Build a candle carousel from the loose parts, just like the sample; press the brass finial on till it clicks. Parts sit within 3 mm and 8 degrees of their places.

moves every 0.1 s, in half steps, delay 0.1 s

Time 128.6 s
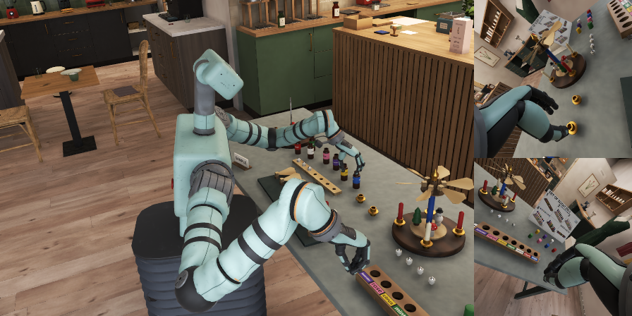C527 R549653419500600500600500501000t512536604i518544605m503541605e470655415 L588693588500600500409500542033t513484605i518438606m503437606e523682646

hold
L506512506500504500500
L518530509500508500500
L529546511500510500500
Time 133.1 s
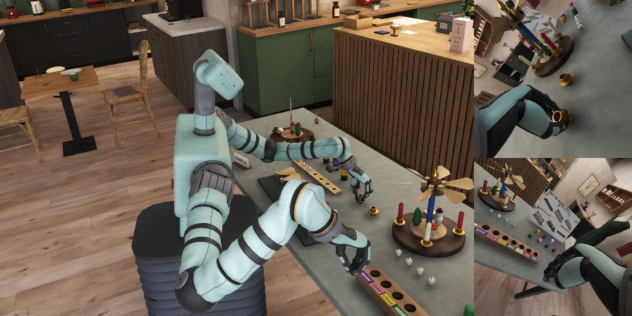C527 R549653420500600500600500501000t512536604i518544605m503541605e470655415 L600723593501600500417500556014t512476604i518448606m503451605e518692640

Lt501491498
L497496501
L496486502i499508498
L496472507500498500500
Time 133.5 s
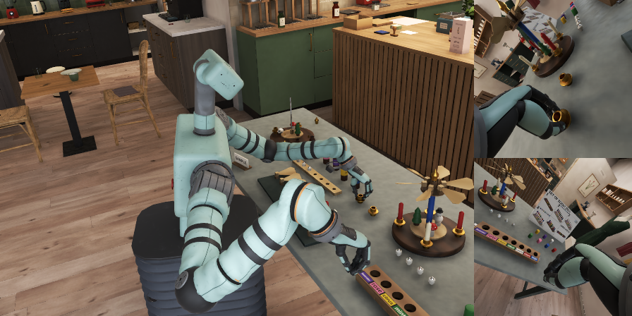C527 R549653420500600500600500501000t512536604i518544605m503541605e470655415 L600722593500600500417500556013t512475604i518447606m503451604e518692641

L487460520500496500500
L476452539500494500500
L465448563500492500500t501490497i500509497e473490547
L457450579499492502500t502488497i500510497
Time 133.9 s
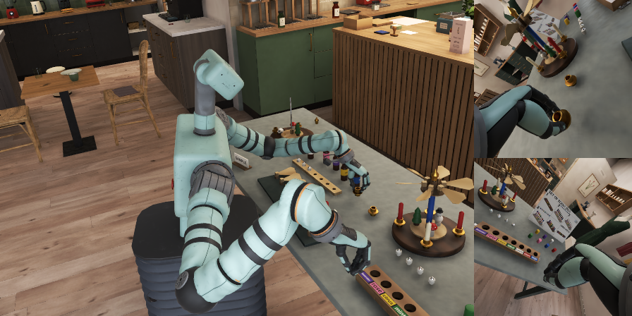C527 R549653419500600500600500501000t512536604i518544605m503541605e470655415 L596714599501600500415500553013t512475604i517448606m503451604e515690648

L450454587499490502500t502487496i500511496
L451458590500490500500
L451464590500490500500
L450466591501490503500e443478557
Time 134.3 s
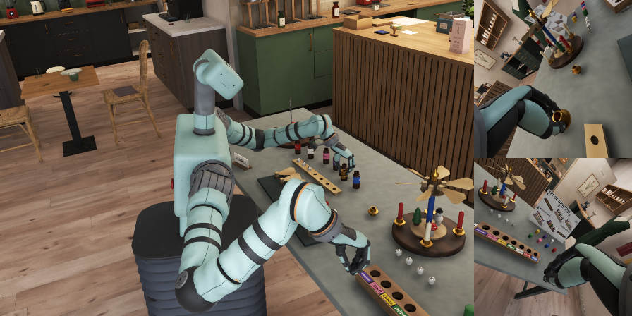C527 R549653420500600500600500501000t512536604i518544605m503541605e470655415 L586705617501600500411501546012t512475604i518448606m503451604e503685662

L451468594501490503500
L451472594499490502500
L451474594500490500500
L451476594500490500500e434474534
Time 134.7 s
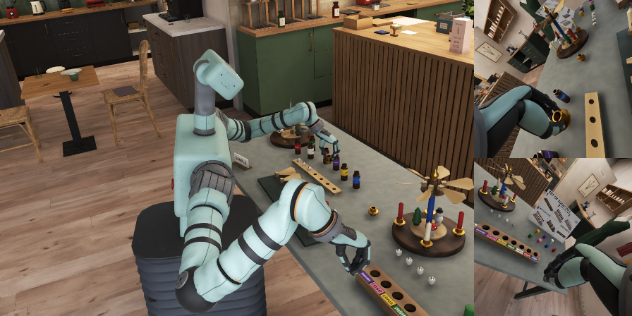C527 R549653420500600500600500501000t512536604i518544605m503541605e470655415 L575699637500600500408500539012t512475604i518448606m503451604e488679673

L451478597499490502500e435478528
L451480597501490503500e438478523
L454482596502490501500
L454484596500490500500
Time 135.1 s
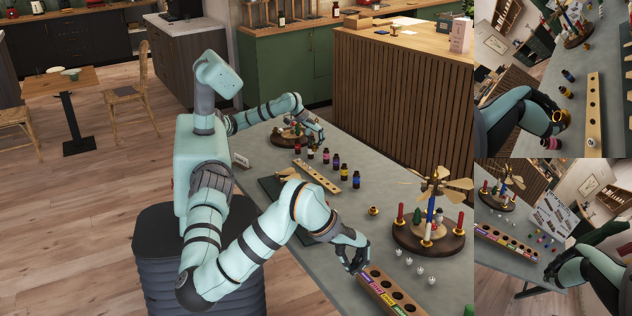C527 R549653420500600500600500501000t512536604i518544605m503541605e470655415 L564694658500600500405500533012t512475604i518448606m503451604e474674678

L453490598500490500500
L455492599502490501500e457496504
L456496600502490501500e467500500
L456502600502488501500e471500501
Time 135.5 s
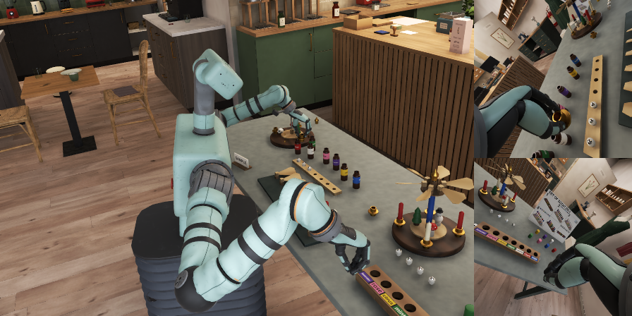C527 R549653420500600500600500501000t512536604i518544605m503541605e470655415 L555692679500600500403500526012t512475604i518448606m503451604e464673679

L458506601502488501500e478500501
L461512600500490500500e487500499
L463518600502490501500e497502498
L466528599502488501500
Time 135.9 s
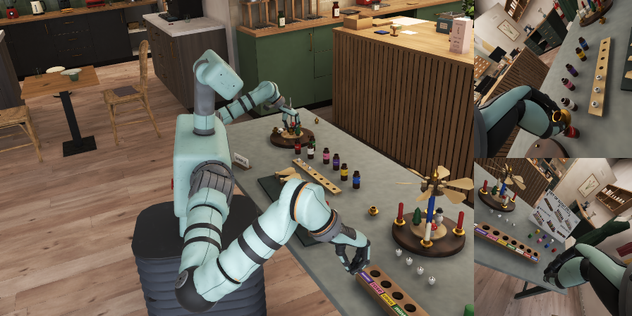C527 R549652420500600500600500501000t512536604i518544605m503541605e470655415 L546695701500600499402500518012t512475604i518448606m503451604e461673679

L474542595502488501500
L482550585502490501500
L492554566502492501500
L498550548502492501500
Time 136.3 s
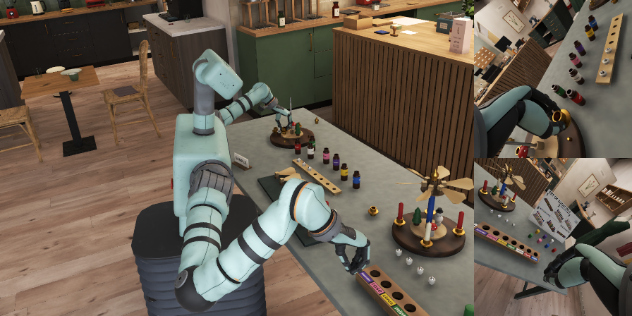C527 R549653420500600500600500501000t512536604i518544605m503541605e470655415 L541704720500600499401500511012t512475604i518448606m503451604e466675679

L500540531
L501530517503496499500
L501516506
L499504502t503490497i499510496m500500501
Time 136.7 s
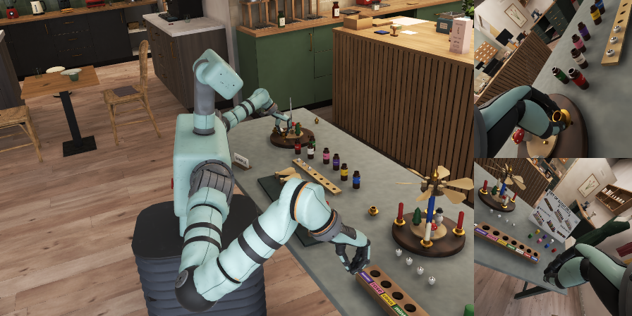C527 R549653420500600500600500501000t512536604i518544605m503541605e470655415 L541713726500600500400500507012t512475604i518448606m503451604e470677678

L500496500500500500500t503492498i499509497m500499501
hold
R498498499 L498496499m500501499
Lt502495499i499506498m500500499
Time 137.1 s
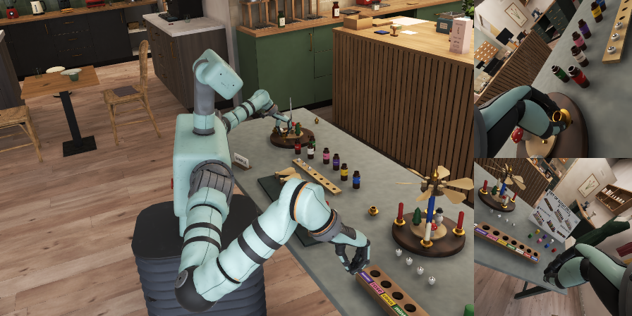C527 R549653420500600500600500501000t512536604i518544605m503541605e470655415 L542713726499600500400499507013t513475604i518448606m503451605e470677678

hold
hold
hold
hold
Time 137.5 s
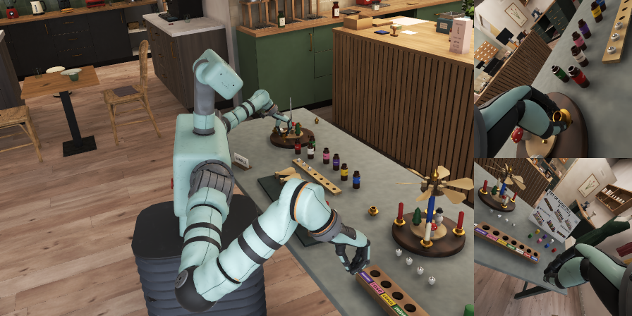C527 R549653420500600500600500501000t512536604i518544605m503541605e470655415 L542713726500600500400500507014t514476605i518448605m503451604e470677678

L499496497
hold
Lt500494498
hold
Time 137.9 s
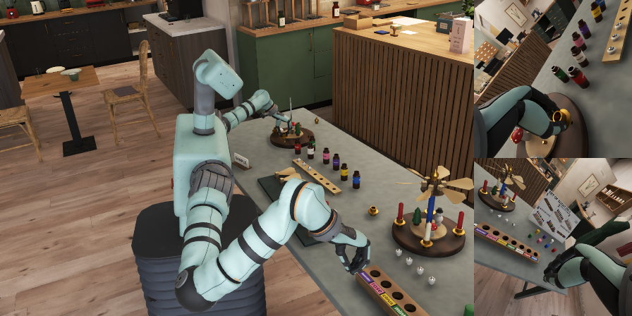C527 R549653420500600500600500501000t512536604i518544605m503541605e470655415 L542713726500600500400500507014t514476605i518448605m503451604e470677678

hold
hold
hold
hold
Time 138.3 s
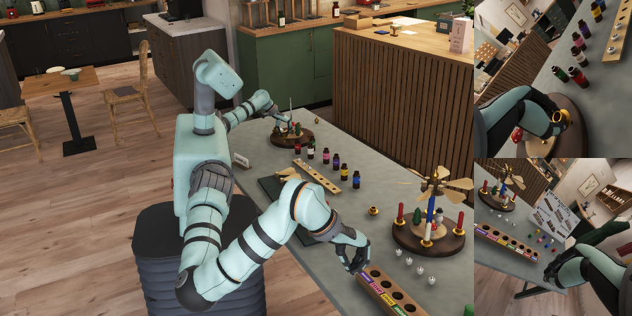C527 R549653420500600500600500501000t512536604i518544605m503541605e470655415 L542713726500600500400500507014t513476604i518448605m503451604e470677678

L498498499
L500502500499500497500
L502506501
L500508500499500497500
L498508499
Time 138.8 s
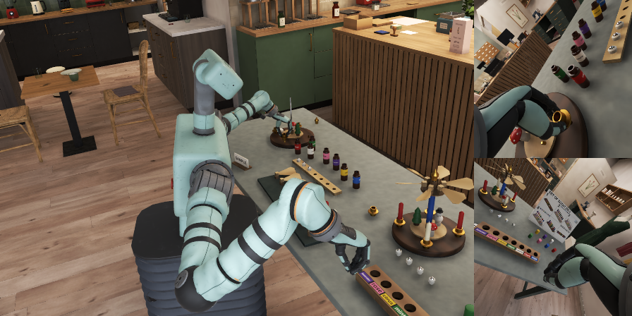C527 R549653420500600500600500501000t512536604i518544605m503541605e470655415 L542715726501600500400501507014t513476604i518448605m503451604e470678677

L498508499
L498508499
L498508499
L498506499
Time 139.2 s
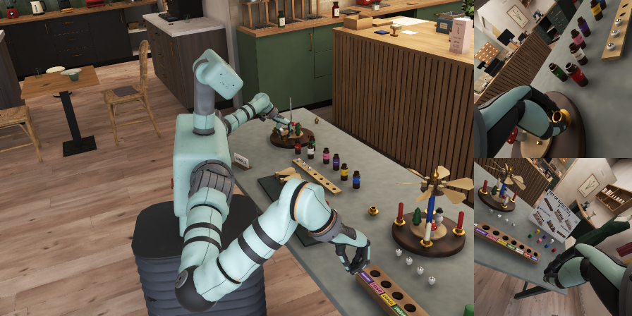C527 R549653420500600500600500501000t512536604i518544605m503541605e470655415 L542717726501600499400502507014t513476604i518448605m503451604e471679677

L498504499
hold
hold
Lt500495499i500505499
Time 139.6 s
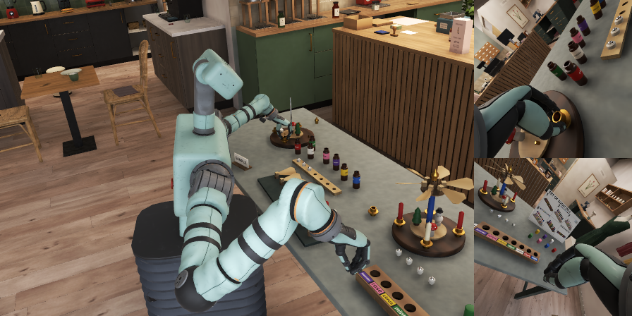C527 R549653420500600500600500501000t512536604i518544605m503541605e470655415 L542718726501600499400501507014t513476604i517448605m503451604e471679676

Lt500498500i500502500
Lt500501500i500499500
Lm500499500
Lt500502500i500498500m500498500
Lt501503500i500498500m500497500
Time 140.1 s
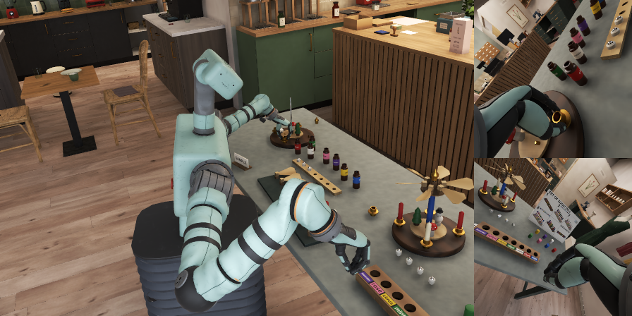C527 R549653420500600500600500501000t512536604i518544605m503541605e470655415 L542718726501600499400501507017t512478604i518446606m503450604e471679676

Lt501504500i500496500m500496500
Lt500502500
Lt499500500i500496500m500495500
Lt500499500i500498500m500495501
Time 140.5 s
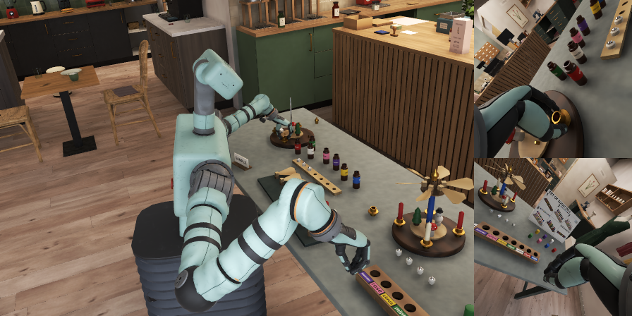C527 R549653420500600500600500501000t512536604i518544605m503541605e470655415 L542718726501600499400501507024t513480604i518442606m503446604e471679676

hold
L497494501
L497492501
L498482499
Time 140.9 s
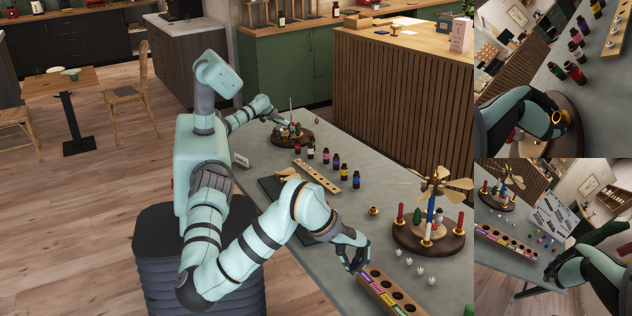C527 R549653420500600500600500501000t512536604i518544605m503541605e470655415 L542718726501600499400501507025t513480604i518441606m503442605e471679677

L498470499t500501500i500499500m500498500
L501464494t500504500i500496500m500496500
L505462484
L513460461500502500500
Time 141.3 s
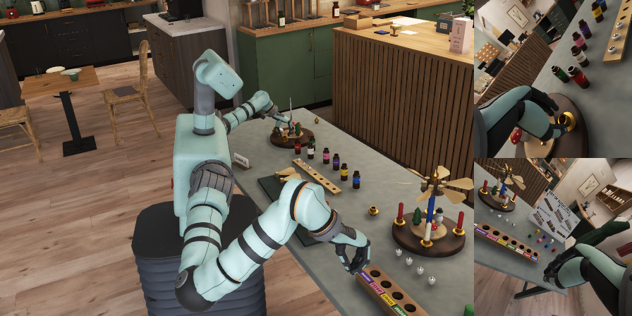C527 R549653420500600500600500501000t512536604i518544605m503541605e470655415 L543711724501600500400501507031t513482604i518438606m503439605e469677678

L522458438500504500500
L529462419500506500500e488506497
L533468410e493510496
L536474405498504499500
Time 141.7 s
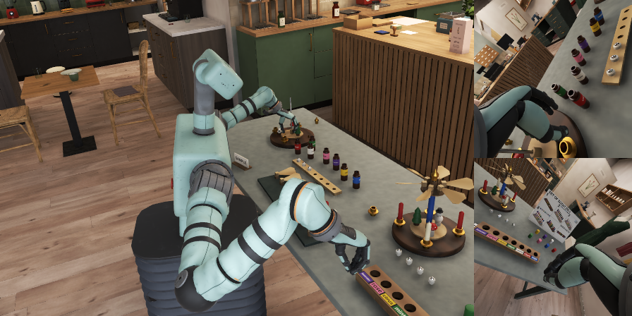C527 R549653420500600500600500501000t512536604i518544605m503541605e470655415 L548704711501600500400501510033t513483604i518437606m503438605e466678677

L536480405498506499500
L536482405498506499500
L536484402497504501500
L536488402497504501500e525504497
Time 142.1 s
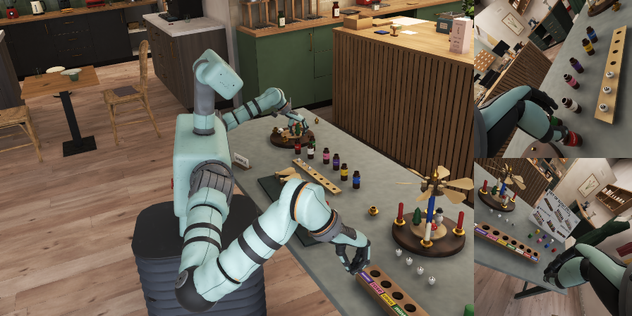C527 R549653420500600500600500501000t512536604i518544605m503541605e470655415 L557700690501600500401501513033t513483604i518437606m503438605e467677678

L537488403498506499500e532508494
L537490403498506499500e539506494
L537492403498504499500e542504493
L537494403498504499500e549506490
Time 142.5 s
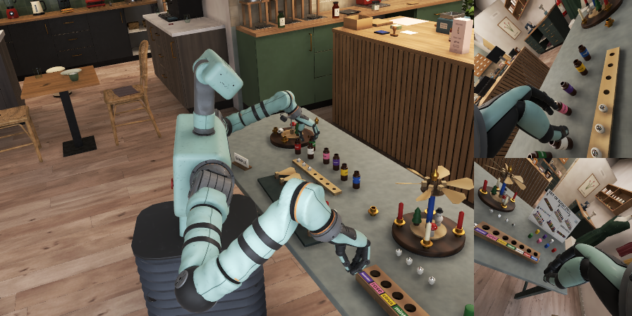C527 R549653420500600500600500501000t512536604i518544605m503541605e470655415 L566698669500600500401500516033t513483604i518437606m503438605e475678676

L537494403498506499500e555508485
L536494405498506499500e559510481
L534494404500504500500e563510475
L534498404500504500500e566512470
